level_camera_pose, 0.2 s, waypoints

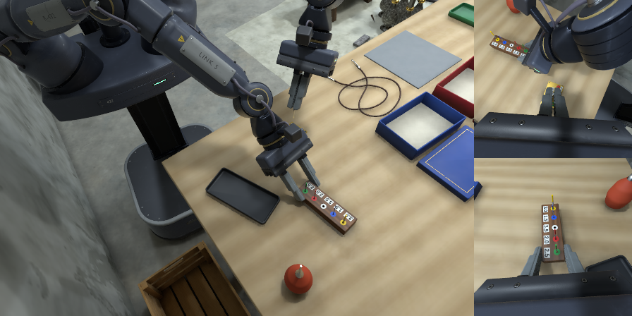R 85 604 328, 46 71 -53, -75 0 -66, 40. L 72 501 485, -27 85 -45, -86 0 51, 3. Camera 625, -9 82 57, 99 11 0
R521651332546571447425500434040 L518625371473585455414500551003

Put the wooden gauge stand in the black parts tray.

R521650332546571447425500434030 L518625371473585455414500551006
